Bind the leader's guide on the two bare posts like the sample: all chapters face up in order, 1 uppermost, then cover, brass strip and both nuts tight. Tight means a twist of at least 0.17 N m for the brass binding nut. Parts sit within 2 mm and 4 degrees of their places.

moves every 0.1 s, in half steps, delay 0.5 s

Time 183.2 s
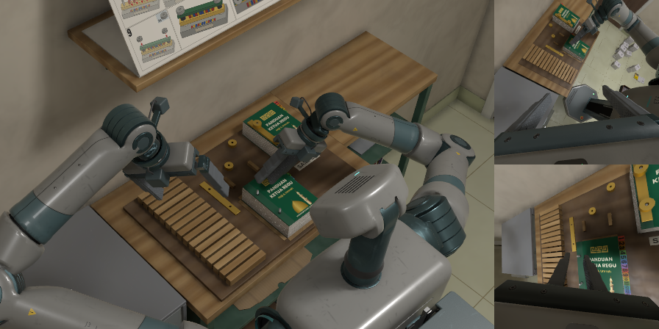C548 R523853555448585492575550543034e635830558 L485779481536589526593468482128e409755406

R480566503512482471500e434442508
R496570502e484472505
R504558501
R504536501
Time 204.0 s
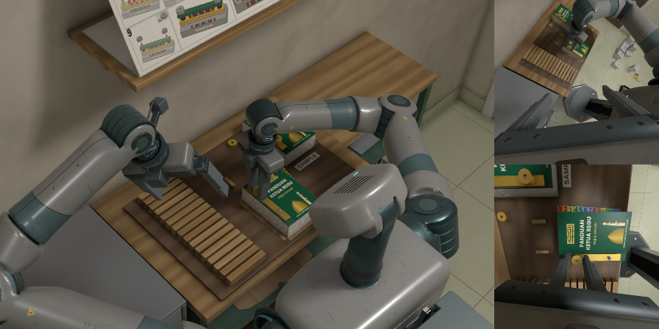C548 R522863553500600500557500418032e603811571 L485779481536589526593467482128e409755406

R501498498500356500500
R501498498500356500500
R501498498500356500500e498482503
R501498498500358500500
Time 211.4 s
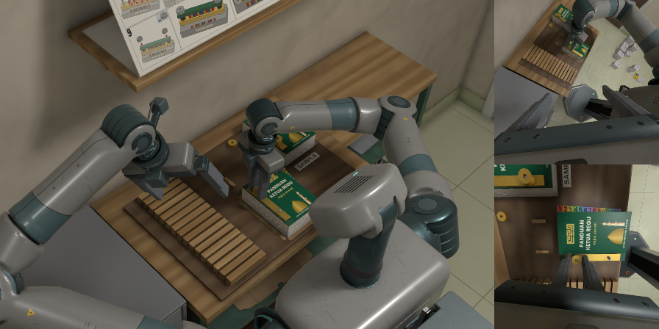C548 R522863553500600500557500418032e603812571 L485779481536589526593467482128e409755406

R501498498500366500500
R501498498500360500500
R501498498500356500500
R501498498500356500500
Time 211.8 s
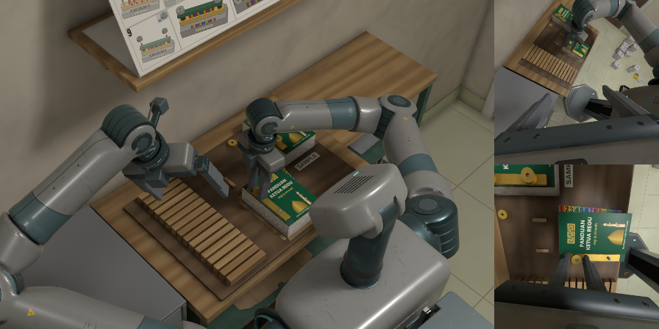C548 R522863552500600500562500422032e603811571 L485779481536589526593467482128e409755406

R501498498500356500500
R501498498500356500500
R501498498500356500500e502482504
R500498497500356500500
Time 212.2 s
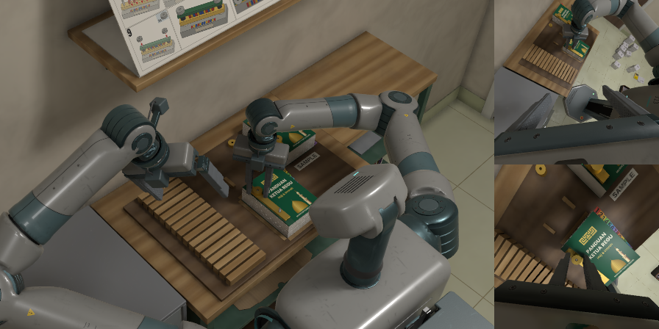C548 R522863552500600500599500486032e604809572 L485779481536589526593467482128e409755406

R501498498500358500500
R501498496500358500500
R502498497500358500500
R501498498500356500500
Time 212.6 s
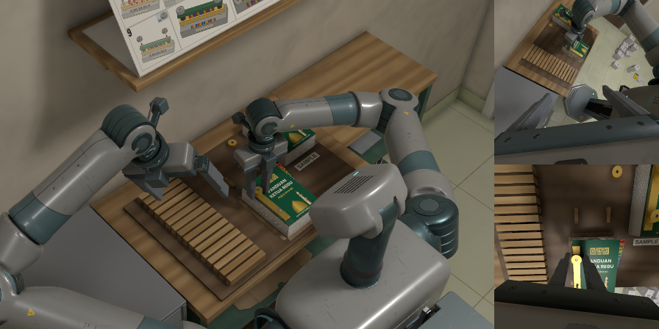C548 R522863553500600500577500564032e604807572 L485779481536589526593467482128e409755406

R501498498500356500500
R501498498500356500500
R502498497500356500500e496482502
R501498498500356500500
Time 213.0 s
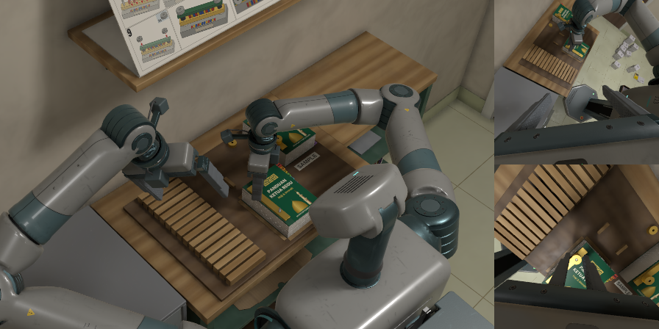C548 R522863552500600500504500600032e604804573 L485779481536589526593467482128e409755406

R501498498500356500500
R501498498501356498500
R501498498501358498500
R501498498501358498500
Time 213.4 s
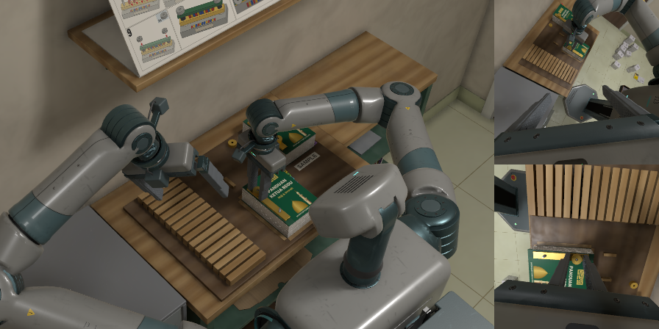C548 R522863552500600500429500570032e604803573 L485779481536589526593467482128e409755406

R501498498498356499500
R501498498498356499500
R501498498500356500500
R503498500500382500500
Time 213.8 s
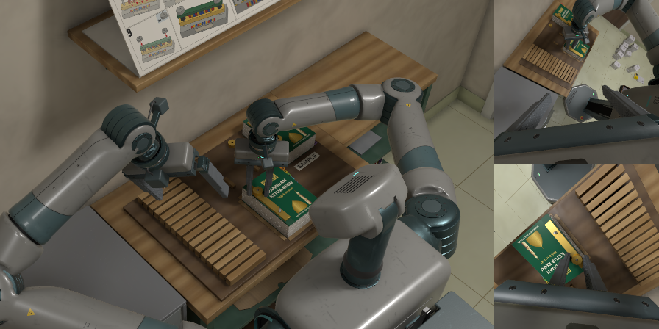C548 R522863552500600500400500494032e605800573 L485779481536589526593467482128e409755406

R503498500500426500500
hold
hold
R501498498502498501468
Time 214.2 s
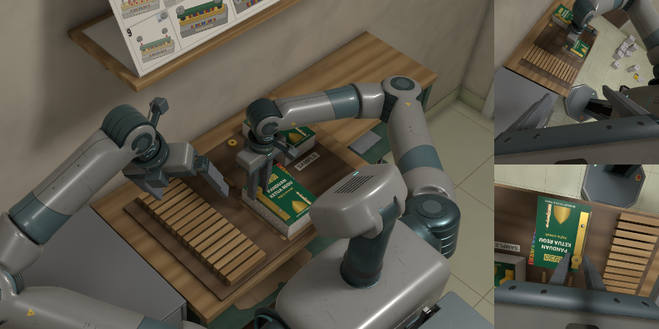C548 R522863552500600500438500422032e604799573 L485779481536589526593467482128e409755406

hold
hold
R501498498
R501498498501526498500e494498501
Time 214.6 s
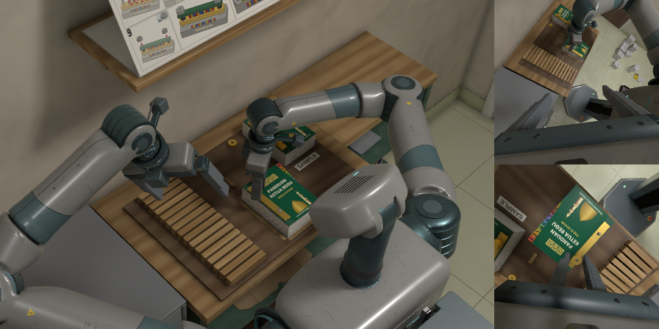C548 R522863553500600500476500403032e605798574 L485779481536589526593467482128e409755406

R501498498500570500500
R501498498500612500500
R501498498500634500500
R501498498500642500500e496508499
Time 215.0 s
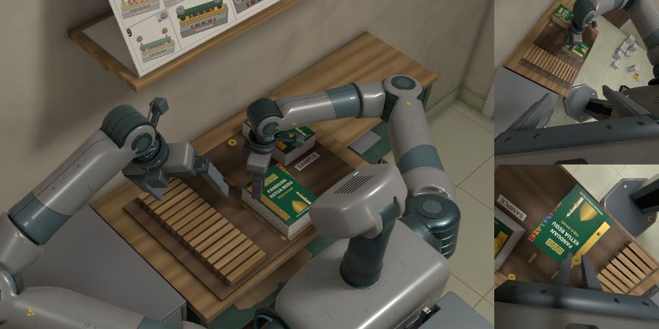C548 R522863552500600500476500403022e605798574 L485779481536589526593467482128e409755406

R501498498500642500500
R501498498500644500500
R501498498500644500500
R501498498500644500500
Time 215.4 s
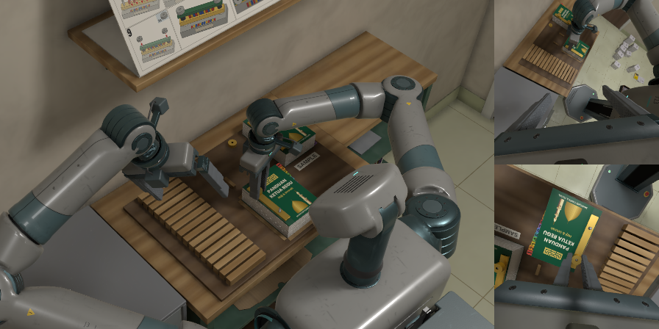C548 R522863552500600500439500421022e605798573 L485779481536589526593467482128e409755406

R501498498500644500500e496508499
R503498500500644500500
R503498500500644500500
R503498500502644501500
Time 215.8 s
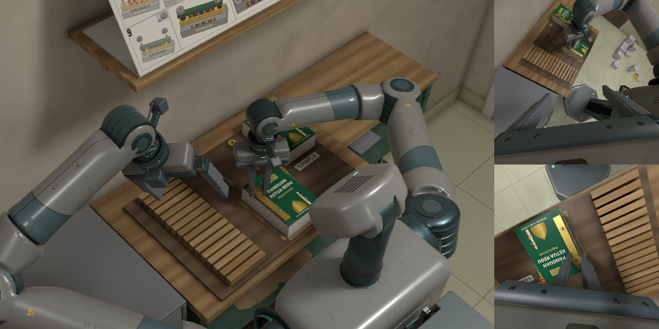C548 R522863552500600500400500491022e604800573 L485779481536589526593467482128e409755406

R503498500502644501500
R503498500502644501500
R503498500502644501500e497512498
R503498500502644501500
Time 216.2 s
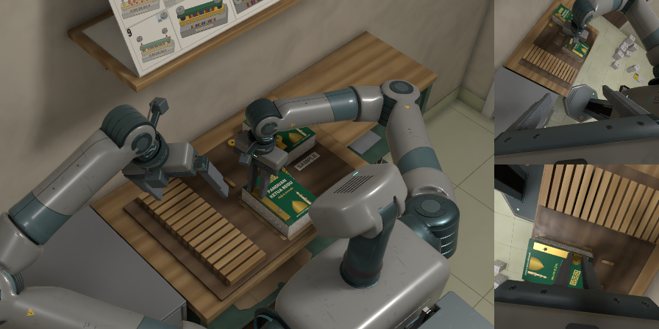C548 R522863552500600500427500568022e604802573 L485779481536589526593467482128e409755406

R503498500502644501500
R501498498500642500500
R501496498500642500500e498510499
R502496497500644500500
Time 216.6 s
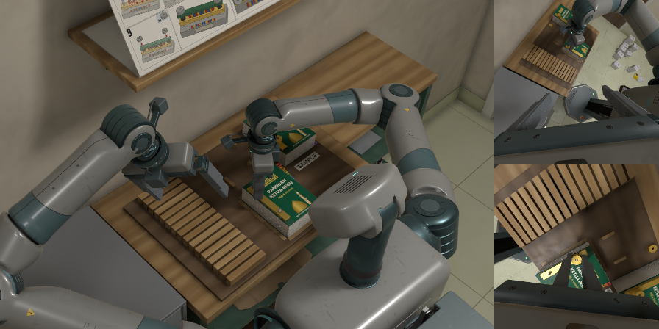C548 R522863552500600500502500600022e604804573 L485779481536589526593467482128e409755406

R502496497500644500500
R502496497500644500500
R502496497502644501500
R502496497502644501500
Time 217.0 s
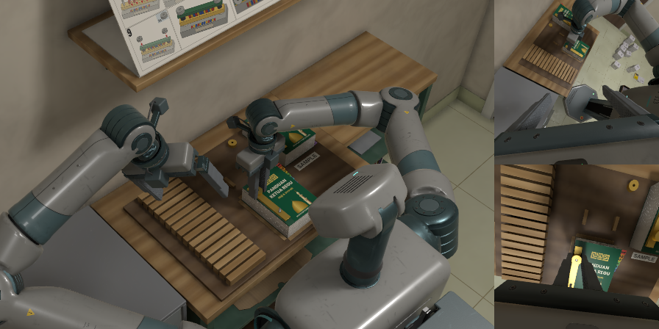C548 R522863553500600500575500566022e604806572 L485779481536589526593467482128e409755406

R501496498502644501500e497512498
R501496498500618500500
R501496498500574500500
hold
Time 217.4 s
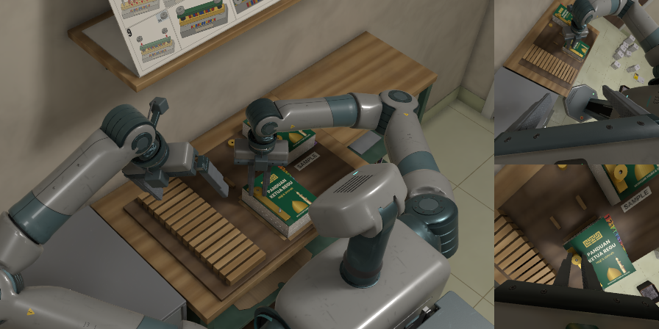C548 R522863553500600500599500489022e604808572 L485779481537589526593467482128e409755406

hold
hold
hold
R501496498502502501510
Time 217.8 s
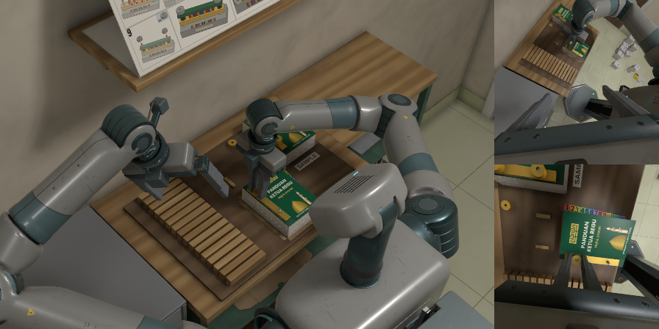C548 R522863552500600500564500423022e603811571 L485779481536589526593467482128e409755406

hold
hold
R501498498500500500500
R501500498500492500500
R501500498500452500500
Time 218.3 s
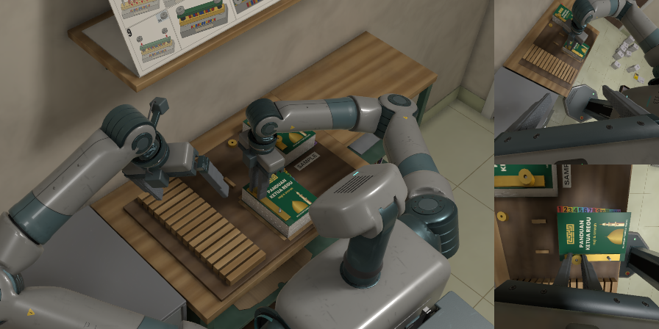C548 R522863552500600500557500418022e603811571 L485779481536589526593467482128e409755406

R501498498500408500500
R501498498500374500500
R501498498500362500500
R501498498500358500500
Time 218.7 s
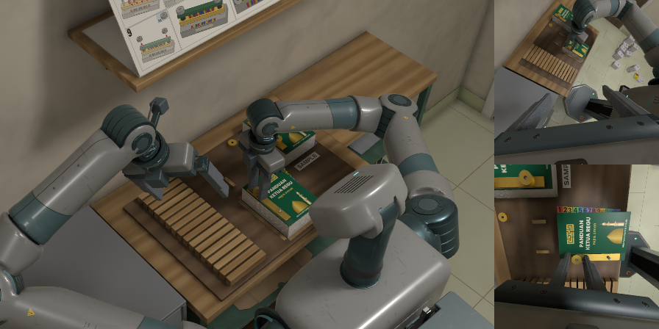C548 R522863552500600501557501418032e604811571 L485779481536589526593467482128e409755406

R501498498501358498500
R501498498501356498500e495482504
R500498497500356500500
R500498497500356500500
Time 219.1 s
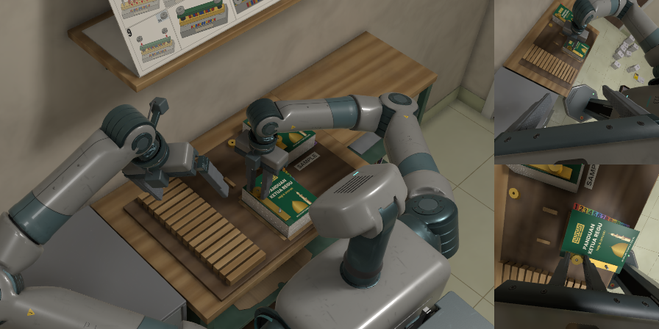C548 R522863553500600500585500447032e604810571 L485779481536589526593467482128e409755406

R501498498500356500500
R501498498500356500500
R501498498500356500500
R500498497500358500500
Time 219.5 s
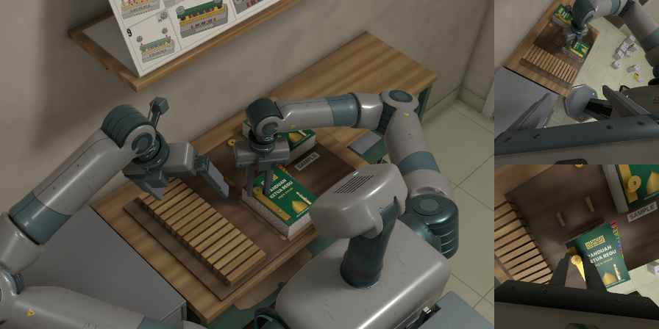C548 R522863553500600500596500527032e604808572 L485779481536589526593467482128e409755406

R502498497500358500500e496484502
R502498497501356498500
R501498498500356500500
R501498498500356500500
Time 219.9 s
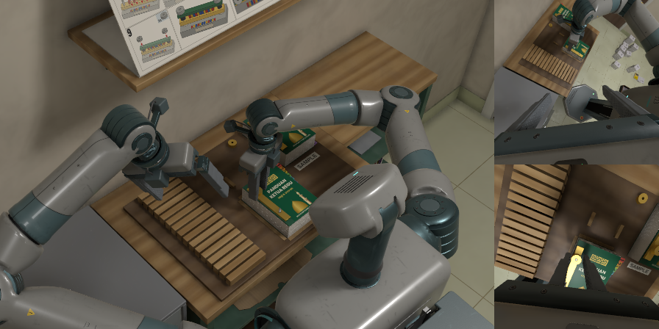C548 R522863553500600500553500585032e604805572 L485779481536589526593467482128e409755406

R501498498500356500500
R501498498501356498500
R501498498501356498500
R501498498501358498500
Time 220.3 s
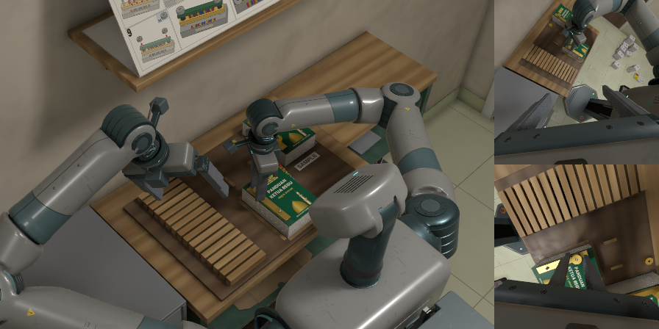C548 R522863552500600500463500593032e604803573 L485779481536589526593467482128e409755406

R501498498498358499500e500486503
R501498498498358499500
R503498500500356500500
R503498500500356500500
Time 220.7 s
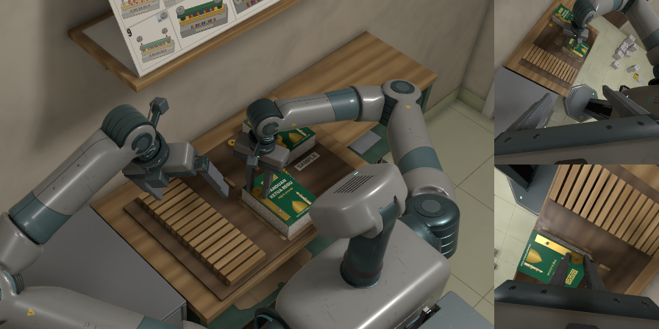C548 R522863552500600500406500535032e604801573 L485779481536589526593467482128e409755406

R503498500500364500500
R501498498500402500500
hold
hold
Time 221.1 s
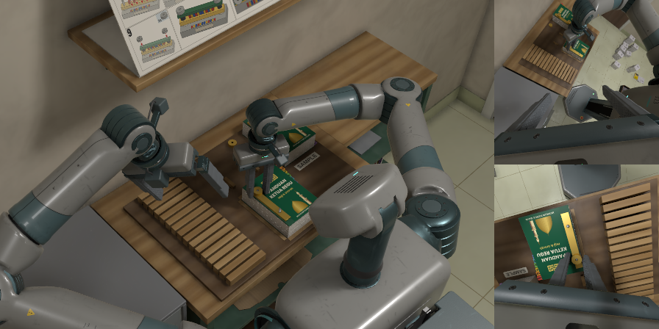C548 R522863552500600500411500454032e604799573 L485779481536589526593467482128e409755406

R501498498501496498468
hold
hold
R501498498
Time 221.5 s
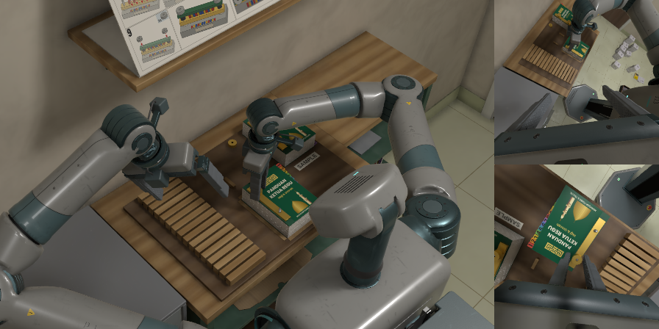C548 R522863553500600500468500405032e605798574 L485779481536589526593467482128e409755406

R501498498502508501500
R501498498502548501500
R501498498502592501500e500504500
R501498498500626500500
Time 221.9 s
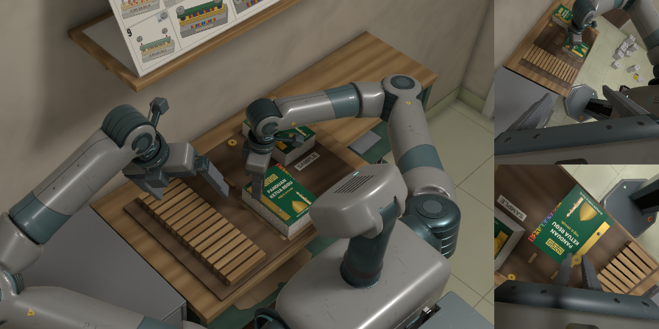C548 R522863552500600500476500403023e604798574 L485779481536589526593467482128e409755406

R501498498500638500500
R501498498500642500500
R501498498500644500500
R501498498502644501500e500506500
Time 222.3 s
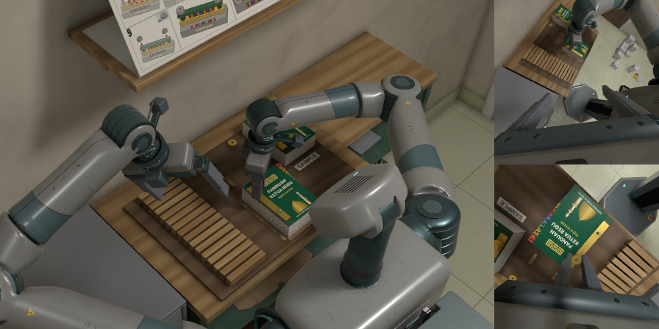C548 R522863552500600500474500403022e604798574 L485779481536589526593467482128e409755406

R501498498502644501500
R501498498502644501500
R501498498502644501500
R501498498502644501500
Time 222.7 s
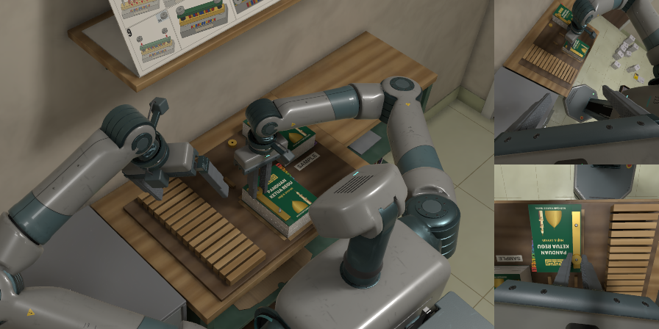C548 R522863552500600500413500451022e604799573 L485779481536589526593467482128e409755406

R501498498502644501500
R501498498502644501500e498508499
R501498498502644501500
R501498498502644501500
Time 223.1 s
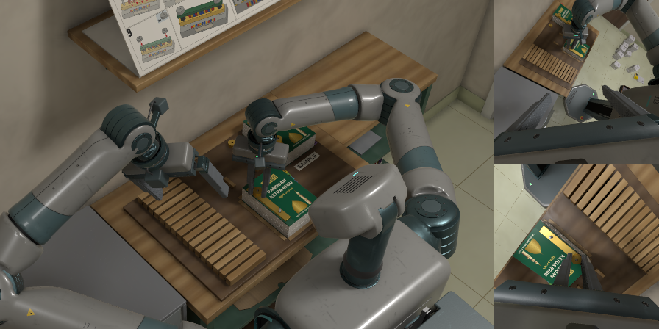C548 R522863552501600500405500532022e604801573 L485779481536589526593467482128e409755406

R501498498502644501500
R501498498502644501500
R501498498502644501500
R501496498502644501500
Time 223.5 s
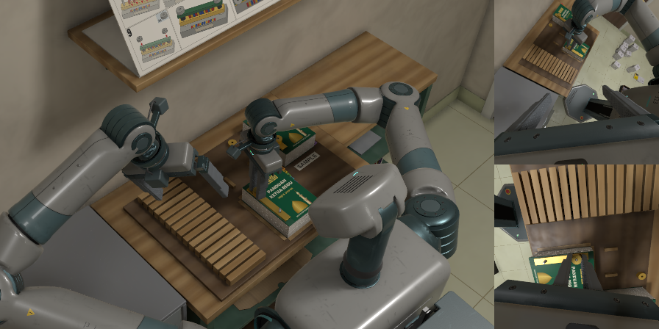C548 R522863552501600500461500592022e604803573 L485779481536589526593467482128e409755406

R501496498500644500500e498508499
R501496498500644500500
R501496498500644500500
R501496498500644500500
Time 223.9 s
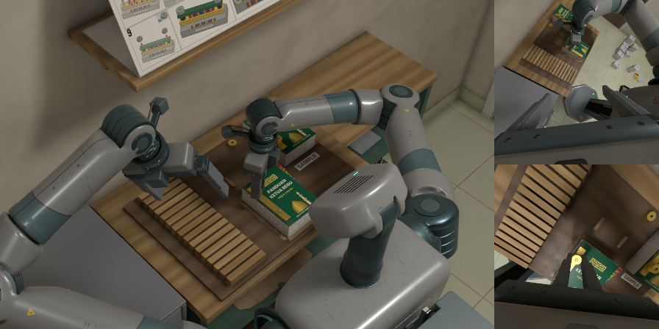C548 R522863552500600500542500591022e604805572 L485779481536589526593467482128e409755406

R501496498500644500500
R501496498500644500500
R501496498502636501500
R501496498502598501500
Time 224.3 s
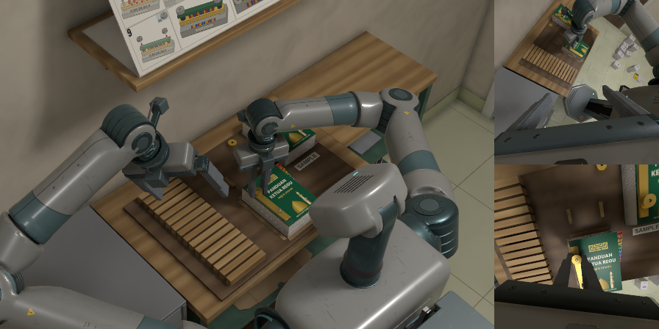C548 R522863553500600500595500530022e604807572 L485779481536589526593467482128e409755406

hold
hold
hold
R501496498500502500500
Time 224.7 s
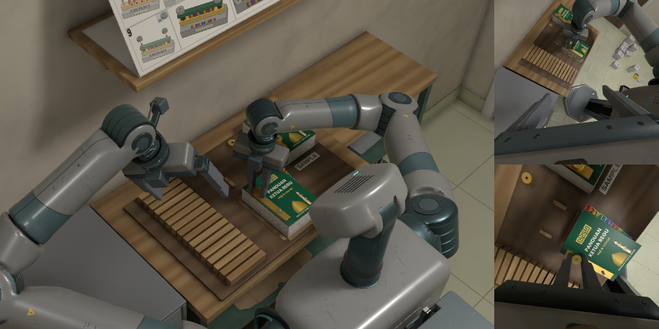C548 R522863553500600500586500449022e604810571 L485779481536589526593467482128e409755406

hold
hold
hold
R501496498502500501510
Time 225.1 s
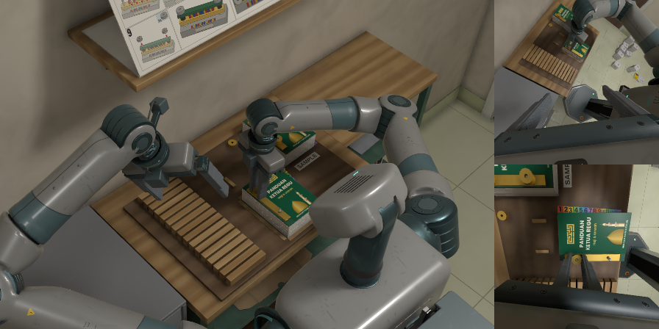C548 R522863552500600500558500418022e603811571 L485779481536589526593467482128e409755406

hold
hold
hold
R501500498500476500500
R501500498498436499500
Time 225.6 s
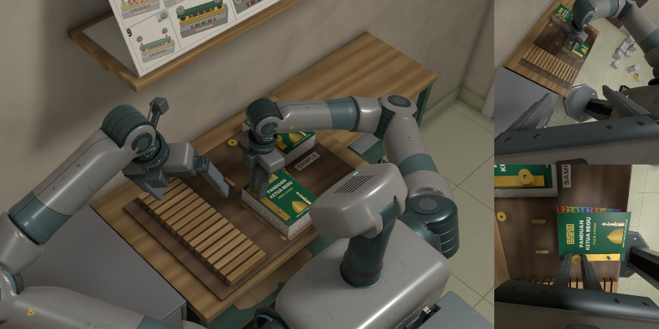C548 R522863552500600500557500418023e603811571 L485779481536589526593467482128e409755406

R501498498498396499500e499484504
R501498498500374500500
R501496498500368500500
R501498498500366500500
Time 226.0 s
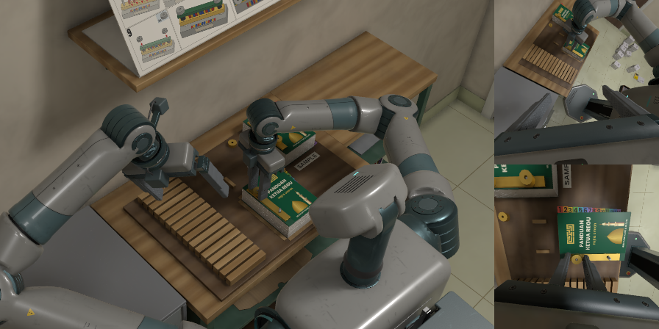C548 R522863553500600500557501418032e604811571 L485779481536589526593467482128e409755406

R501498498500366500500
R501498498500366500500
R501498498500366500500
R500498497500364500500e498484503
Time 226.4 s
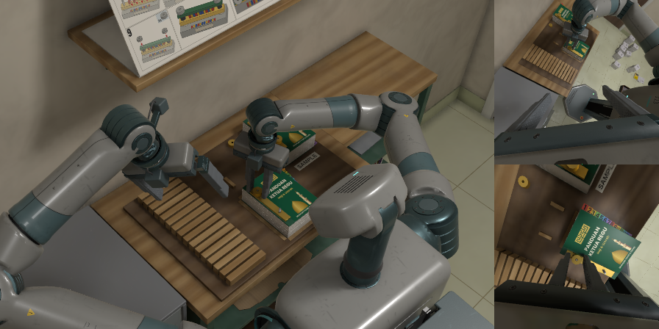C548 R522863553500600500593500462032e604809572 L485779481536589526593467482128e409755406

R500498497500364500500
R501498498500364500500
R501498498500366500500
R501498498500366500500
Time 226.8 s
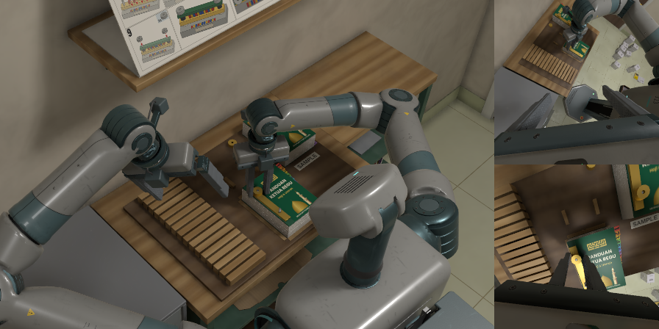C548 R522863553500600500592500538032e604807572 L485779481536589526593467482128e409755406

R502498497500366500500
R502498497500366500500
R501498498500366500500
R501498498500364500500e496486502
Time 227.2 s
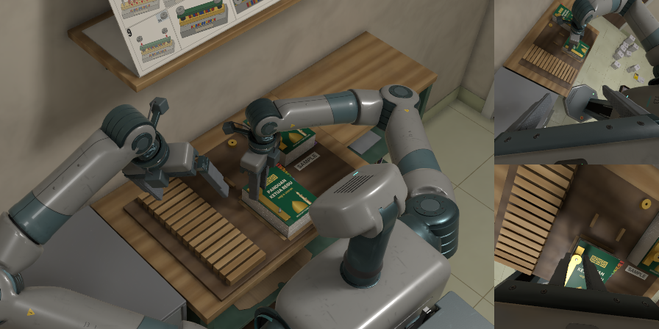C548 R522863553500600500538500593032e604805572 L485779481536589526593467482128e409755406

R501498498500364500500
R501498498500364500500
R501498498500366500500
R501498498500366500500
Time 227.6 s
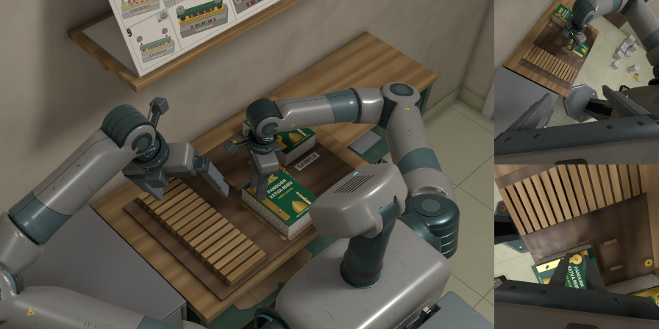C548 R522863552500600500462500592032e604803573 L485779481536589526593467482128e409755406

R501498498501366498500
R501498498501366498500
R501498498501388498500e496488502
R501498498500430500500
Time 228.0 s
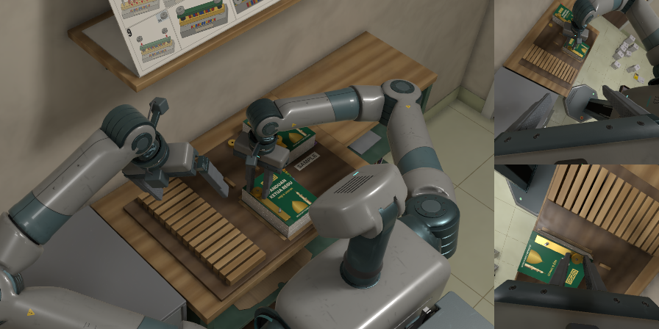C548 R522863552500600500407500538032e604801573 L485779481536589526593467482128e409755406

hold
hold
R502498497500500500468
hold
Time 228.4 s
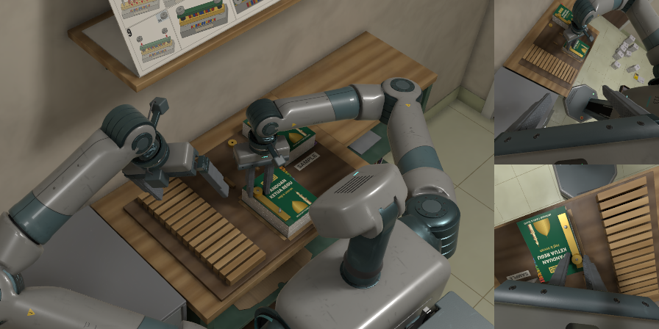C548 R522863552500600500408500462032e604800573 L485779481536589526593467482128e409755406

hold
hold
R501498498500524500500
R501498498500564500500
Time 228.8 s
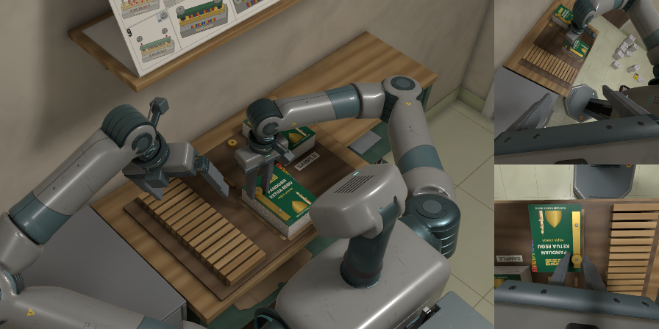C548 R522863552500600500418500443032e605799573 L485779481536589526593467482128e409755406

R501498498500604500500
R501498498500626500500
R501498498500632500500
R501498498500634500500e496506499
R501498498500636500500
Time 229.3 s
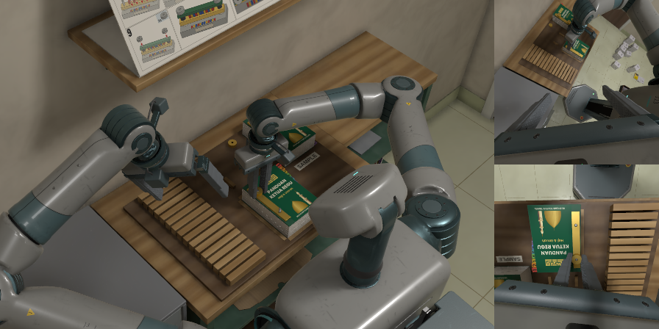C548 R522863552500600500417500444022e605799573 L485779481536589526593467482128e409755406

R501498498499636502500
R501498498499636502500
R501498498499634502500
R501498498500636500500
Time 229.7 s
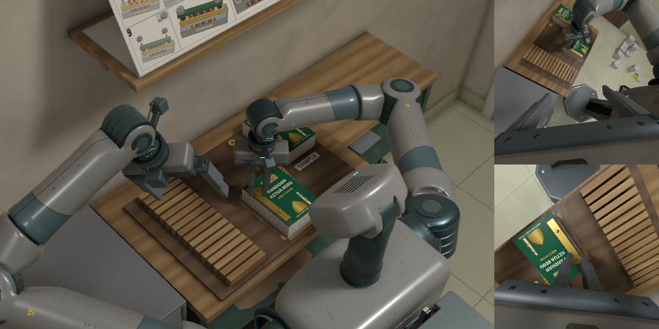C548 R522863552500600500400500507022e604801573 L485779481536589526593467482128e409755406

R501498498500636500500
R501498498500636500500e500506500
R501498498502634501500
R501498498502634501500
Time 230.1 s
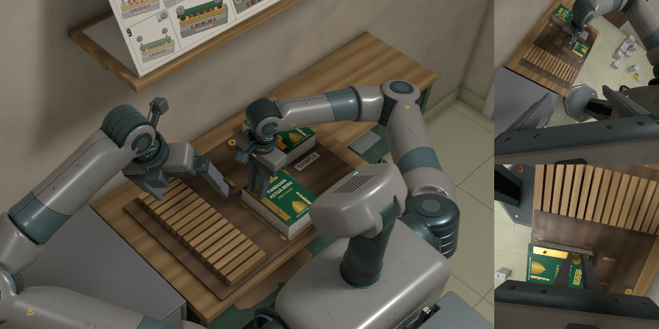C548 R522863552500600500434500575022e604802573 L485779481536589526593467482128e409755406

R501498498502636501500
R501498498500636500500
R501498498500636500500
R501498498502636501500
